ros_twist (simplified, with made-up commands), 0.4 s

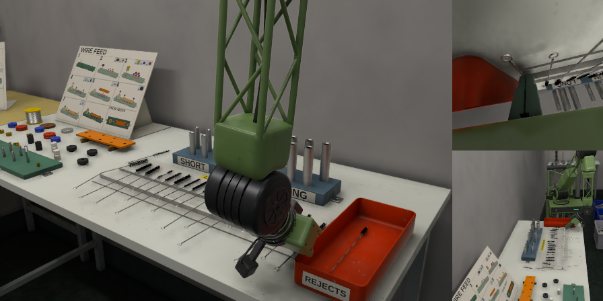R 593 -23 790, -11 -70 -71, 99 -15 0, 0. Base. Camera 401 610 1206, 45 -83 -33, -88 -47 -1

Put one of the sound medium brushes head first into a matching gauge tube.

twist: {linear: {x: 0.046, y: -0.039, z: 0.104}, angular: {x: -0.04, y: -0.28, z: -0.28}}
gripper: {position: 0.000}
cmd_vel: {linear: {x: 0.000, y: 0.000}, angular: {z: 0.000}}
